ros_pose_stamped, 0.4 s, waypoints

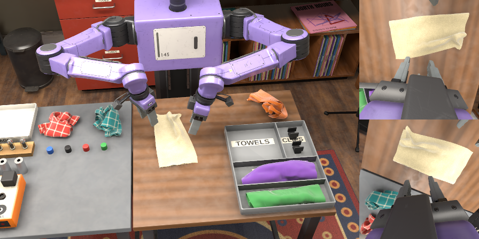R 406 -136 96, -3 17 -99, 80 60 7, 48. L 454 20 90, 4 -28 -96, -98 18 -9, 48. Base. Camera 1461 -80 1177, -69 4 -72, 8 100 -2
right_pose: {position: {x: 0.4062, y: -0.1360, z: 0.0959}, orientation: {x: -0.442, y: -0.893, z: -0.067, w: 0.053}}
right_gripper: {position: 0.0482}
left_pose: {position: {x: 0.4540, y: 0.0202, z: 0.0902}, orientation: {x: 0.630, y: -0.763, z: 0.124, w: 0.075}}
left_gripper: {position: 0.0478}
base: {forward: 0.0000, left: 0.0000, turn_left: 0.000}

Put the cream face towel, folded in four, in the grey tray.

right_pose: {position: {x: 0.4354, y: -0.1401, z: 0.0887}, orientation: {x: -0.640, y: -0.762, z: -0.069, w: 0.074}}
left_pose: {position: {x: 0.4301, y: -0.0016, z: 0.0869}, orientation: {x: 0.727, y: -0.678, z: 0.080, w: 0.070}}
base: {forward: 0.0001, left: 0.0000, turn_left: 0.000}
